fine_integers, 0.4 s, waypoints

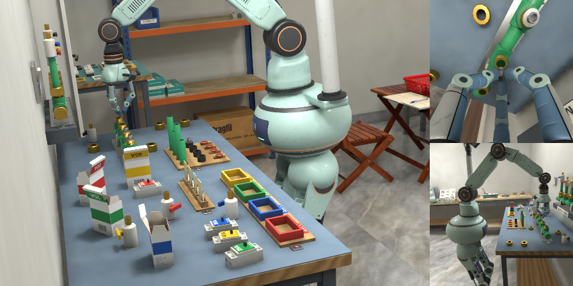R 550 -48 143, 0 0 -100, 100 1 0, 10, tips 0 -12 147, 11 7 147, -11 7 147. Base. Camera 714 1767 574, -24 -92 -30, -96 27 -8
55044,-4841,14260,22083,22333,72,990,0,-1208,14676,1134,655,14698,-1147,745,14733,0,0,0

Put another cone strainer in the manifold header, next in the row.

55099,-4648,13660,21990,22366,-4,0,0,-437,14335,38,26,14061,23,98,14037,29,-36,2
